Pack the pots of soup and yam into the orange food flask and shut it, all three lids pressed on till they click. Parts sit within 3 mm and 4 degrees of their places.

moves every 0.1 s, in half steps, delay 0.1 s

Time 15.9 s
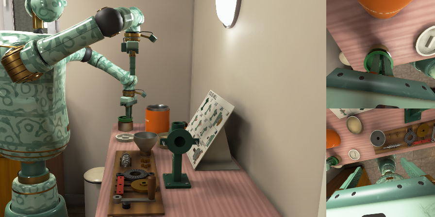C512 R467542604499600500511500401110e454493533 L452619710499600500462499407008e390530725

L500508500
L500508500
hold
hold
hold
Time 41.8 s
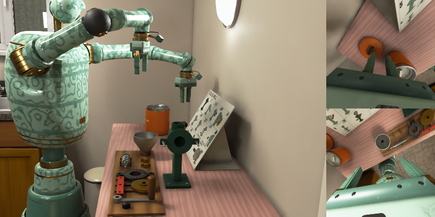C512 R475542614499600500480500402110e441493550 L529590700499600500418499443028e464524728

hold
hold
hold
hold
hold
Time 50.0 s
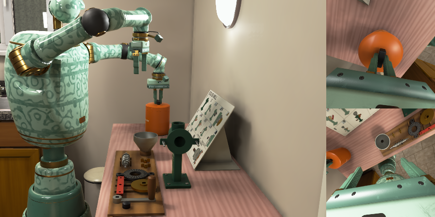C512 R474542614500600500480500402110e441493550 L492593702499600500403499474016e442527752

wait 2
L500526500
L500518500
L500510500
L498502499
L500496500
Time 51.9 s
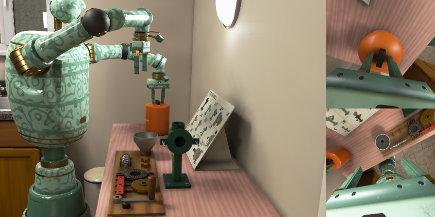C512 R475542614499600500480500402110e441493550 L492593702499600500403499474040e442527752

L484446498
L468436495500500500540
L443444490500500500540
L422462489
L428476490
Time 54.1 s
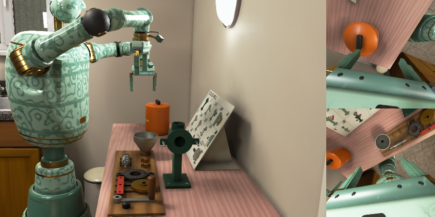C512 R475542614499600500480500402110e441493550 L472576698499600500403499474110e432524758

done
